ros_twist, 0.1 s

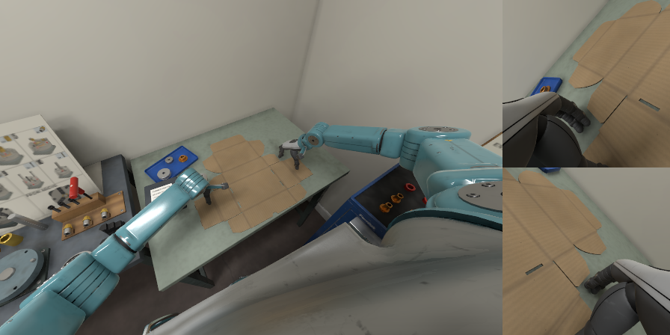R 495 -407 20, -11 -2 -99, 97 19 -12, 90, tips 15 -6 125, 21 99 126, 4 99 125. L 490 -17 19, -12 1 -99, -99 9 12, 62, tips 15 -9 124, 21 -85 125, 4 -85 125. Base. Head -26 52. Camera 116 -32 615, 55 -27 -79, -43 -90 0

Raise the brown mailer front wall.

right_twist: {linear: {x: -0.024, y: 0.005, z: -0.005}, angular: {x: 0.00, y: 0.00, z: 0.00}}
right_gripper: {position: 0.093}
right_thumb: {thumb_x: 0.000, thumb_y: 0.000, thumb_z: 0.000}
right_index: {index_x: -0.001, index_y: -0.029, index_z: 0.004}
right_middle: {middle_x: 0.000, middle_y: 0.000, middle_z: 0.000}
left_twist: {linear: {x: -0.019, y: -0.002, z: 0.003}, angular: {x: 0.00, y: 0.00, z: 0.00}}
left_gripper: {position: 0.062}
left_thumb: {thumb_x: 0.000, thumb_y: 0.000, thumb_z: 0.000}
left_index: {index_x: 0.000, index_y: 0.000, index_z: 0.000}
left_middle: {middle_x: 0.000, middle_y: 0.000, middle_z: 0.000}
cmd_vel: {linear: {x: 0.000, y: 0.000}, angular: {z: 0.00}}
head: {pan: 0.00, tilt: 0.00}
